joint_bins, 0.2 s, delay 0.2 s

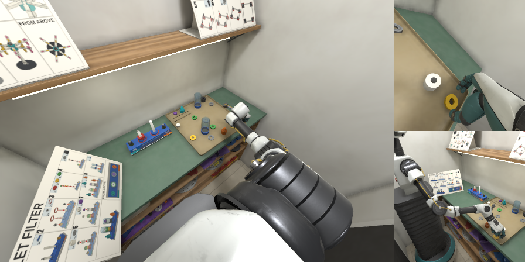R joints 7 45 66 10 -64 70, 372 -673 47, -1 0 -100, 25 -97 -1, 49, tips 15 14 124, 23 79 125, 6 79 125, -10 40 66, -21 39 59. Torso joints 442. Base. Head -38 50. Camera 51 -54 720, 51 -39 -77, -62 -79 0

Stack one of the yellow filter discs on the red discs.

131 125 121 125 133 127 131 128 128 128 128 128 128 128 128 128 128 128 128 128 128 128 128 128 128 128 128 128
